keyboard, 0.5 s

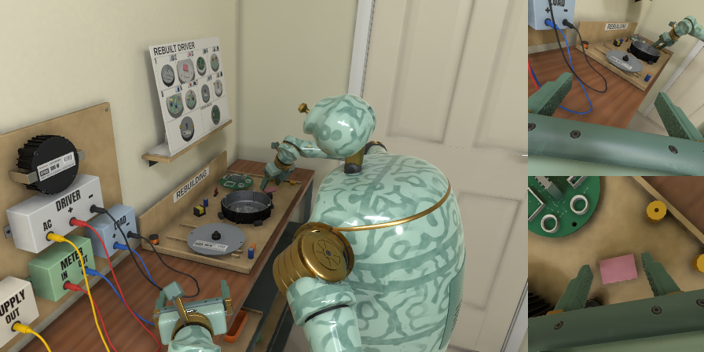R 43 637 1370, -32 87 39, 78 0 63, 66. L -125 530 619, -16 19 97, 98 -10 18, 110. Base. Camera 677, 1 40 92, 100 -3 0

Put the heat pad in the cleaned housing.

R> d1 f8 x20
